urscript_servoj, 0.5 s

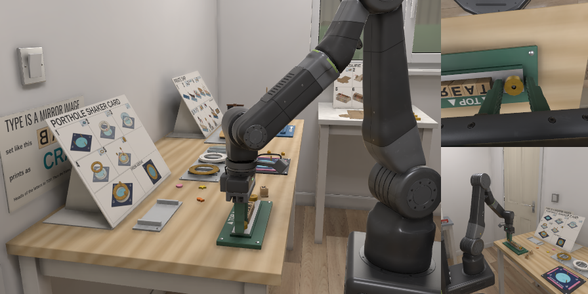R joints -31 23 108 0 49 -154, 403 128 41, 0 0 -100, -9 100 0, 34. Torso joints 301. Base. Camera 179 961 452, 30 -92 -26, -95 -31 -1
servoj([-0.5366, 0.3953, 1.8871, -0.0013, 0.8588, -2.6915])
rq_move(175)
set_torso([0.301])
set_base([0.000, 0.000, 0.0000])

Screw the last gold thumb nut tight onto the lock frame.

servoj([-0.5360, 0.3957, 1.8865, -0.0029, 0.8610, -2.9210])
